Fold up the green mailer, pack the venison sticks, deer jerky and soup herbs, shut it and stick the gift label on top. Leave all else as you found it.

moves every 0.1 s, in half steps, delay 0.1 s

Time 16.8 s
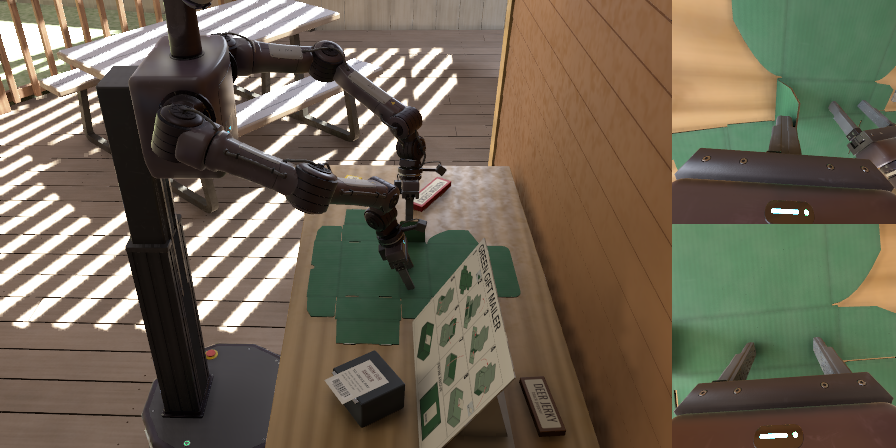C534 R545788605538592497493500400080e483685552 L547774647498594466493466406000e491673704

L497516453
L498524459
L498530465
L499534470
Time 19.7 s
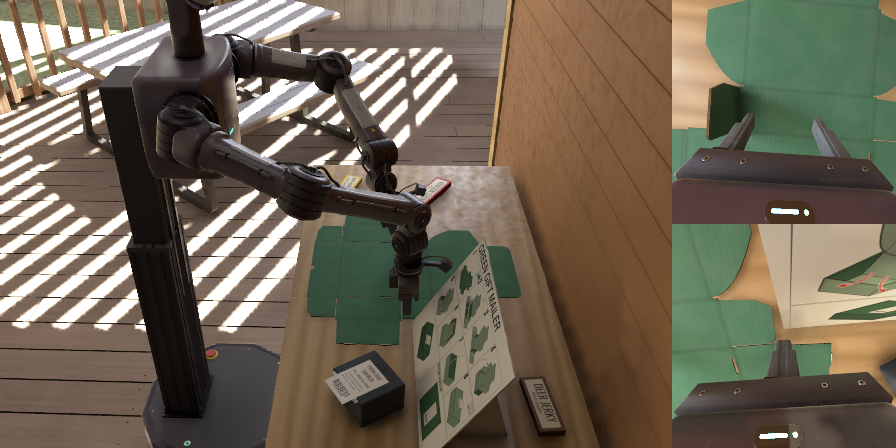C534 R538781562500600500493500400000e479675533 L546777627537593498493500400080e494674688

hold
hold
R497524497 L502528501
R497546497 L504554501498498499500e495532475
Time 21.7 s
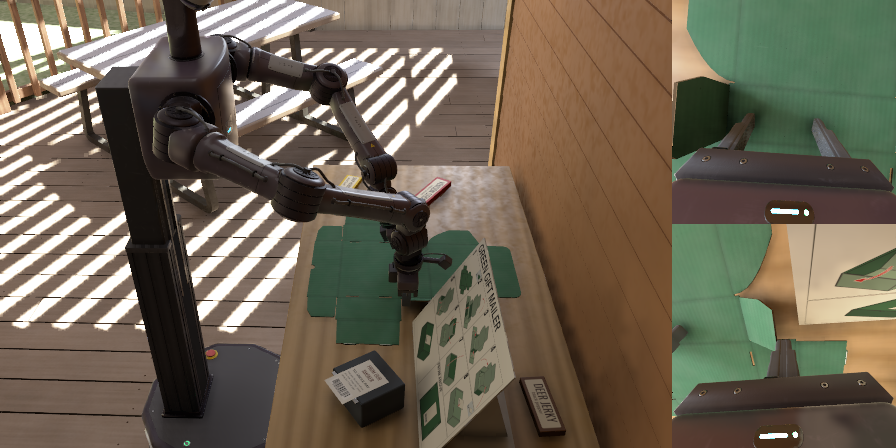C534 R538778568501599515492515401000e478675532 L547788626539592498494500400080e492681683

R503486539527498499500
R503488539517500499500
R504490545511500499500
R504494548508500499500 L496526505
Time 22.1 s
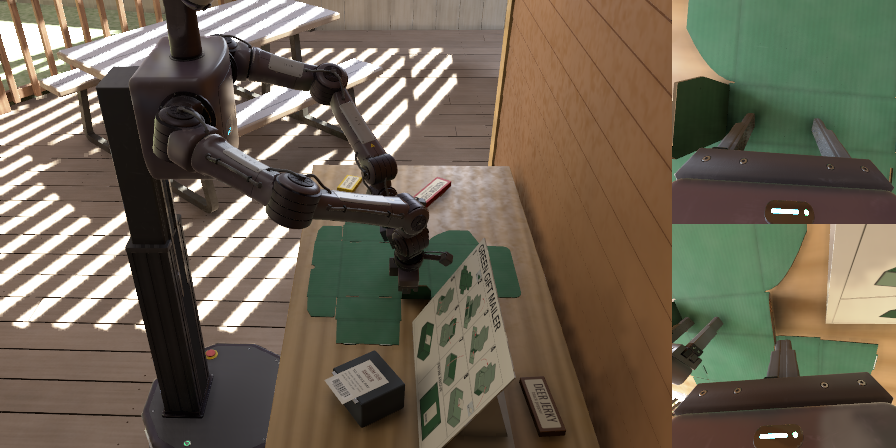C534 R538775576502595532493532405000e475676528 L547788626538592498494500400080e492681683

R504498551
R503504549
R503512549
R503518547
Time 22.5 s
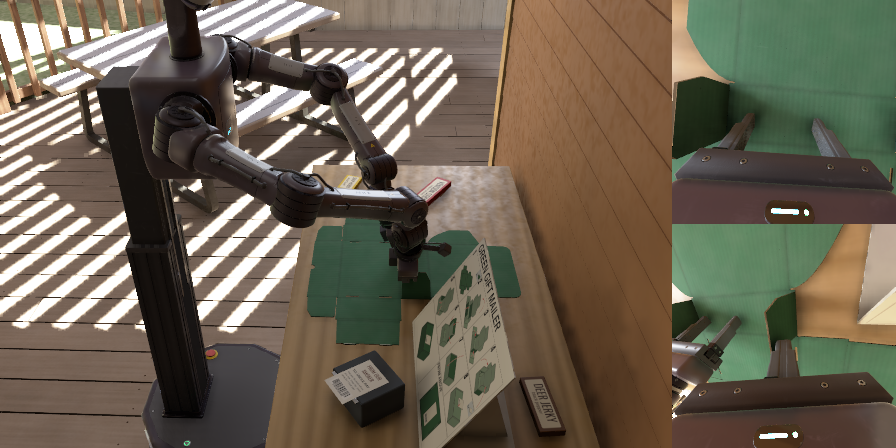C534 R539775587502594534493534406000e477678531 L547788626539592498494500400080e492681683

R504524542
R503530537
R504534529e512514536
R503536521
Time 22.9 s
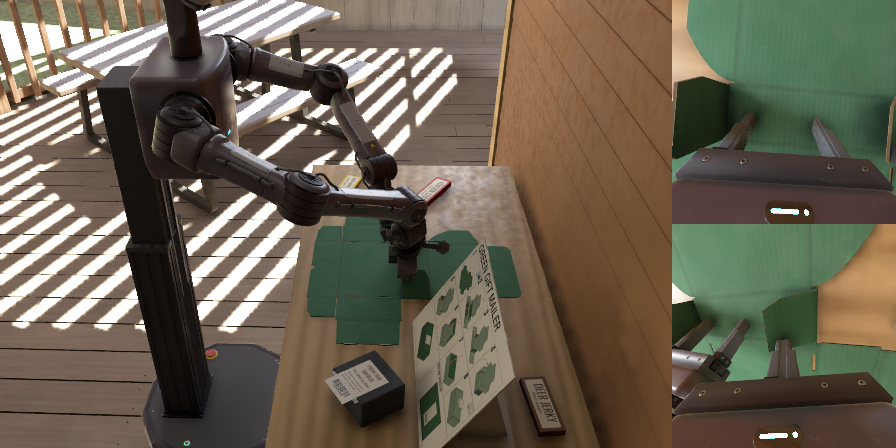C534 R540781595502594534493534406000e480682538 L547788626539592498494500400080e492681683

R501534514
R501530508 L495520503500500503510
R502518504 L481486507501500508500
R500502500 L462452515500500516500e509462526
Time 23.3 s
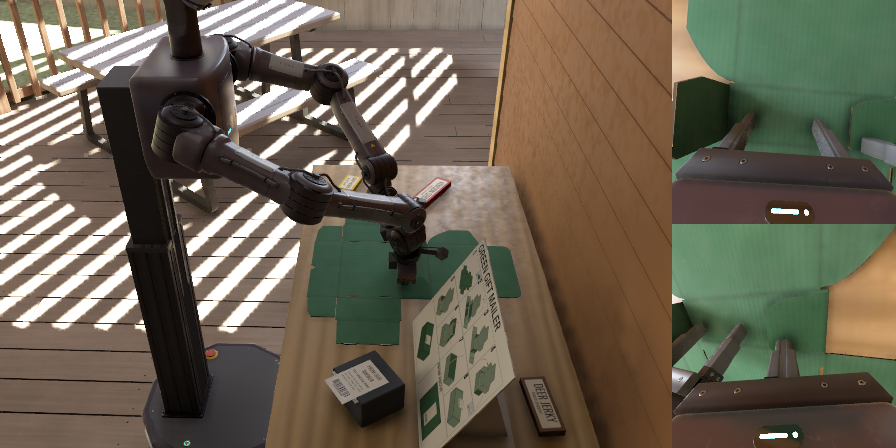C534 R540787598502594534493535406000e481685544 L547788627537593498493500400080e492681683

R497482497 L448444522501500524500e508458531
R494458498496500499500 L432468531501500533500e501478530
R485438511487496500500 L421486535503500537500e498492524
R475434523480492499500 L424492535502500535500e499496517
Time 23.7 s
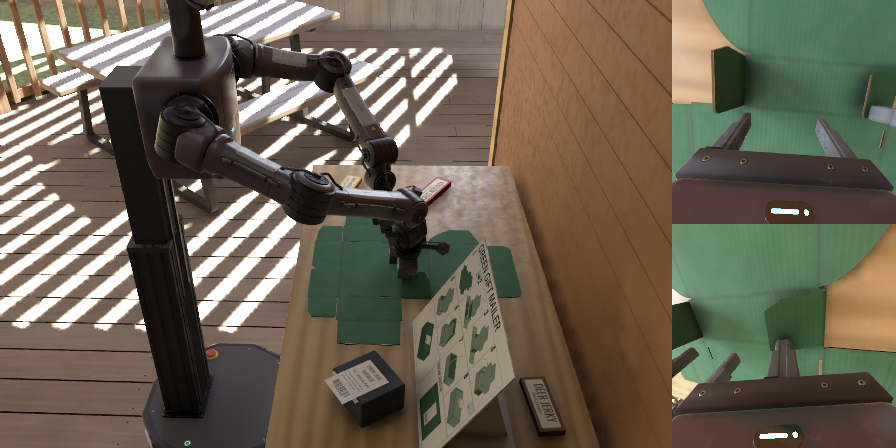C534 R540781598502595532494532406000e480683541 L535780632518598499493500400090e494674690

R459454515483480499500 L451496524501500524500e499500507
R447480497490470497500
R441494487494466495500
R441494487495464496500 L497498497
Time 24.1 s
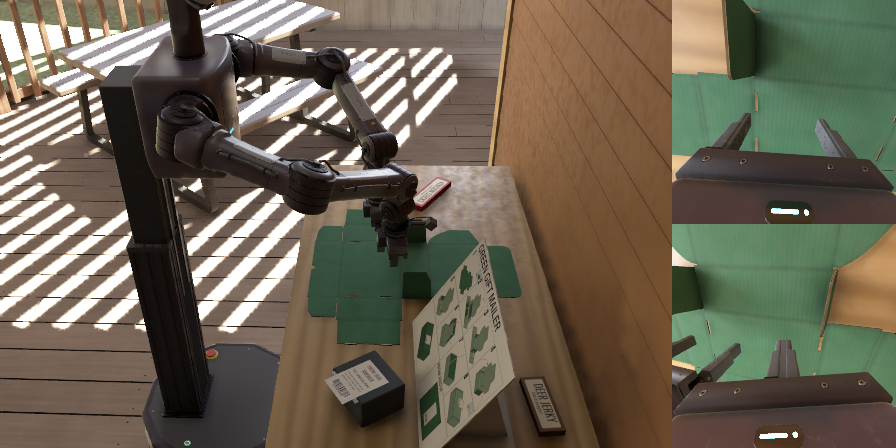C534 R531773600500598522511522403000e481676539 L527780636504600499493499400090e493673693

R440496491494462498500
R439498498495462496500e496486486
R441500502495464496500e498486490
R441502505495464496500
